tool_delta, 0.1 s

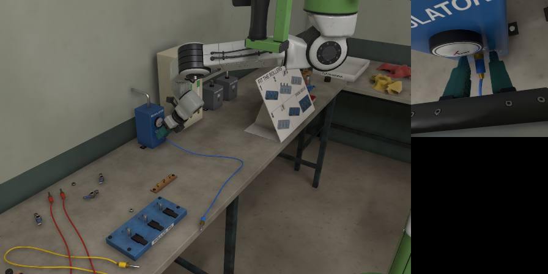R -183 738 1317, -59 77 25, 57 17 80, 30. Base. Camera 798, 0 49 87, 100 0 0

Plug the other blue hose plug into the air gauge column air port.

R499500494500500499500 B500500500
